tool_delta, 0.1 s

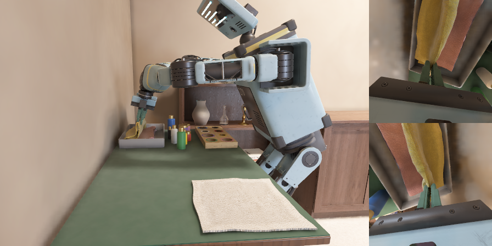R -234 230 1285, -24 97 -2, -97 -24 -8, 6. L -219 229 1112, -24 97 -2, 97 24 8, 6. Base. Camera 338, 0 21 98, 100 0 0

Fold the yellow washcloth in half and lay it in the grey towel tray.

R500484509502500500501 L500516509498500500502 B500500500
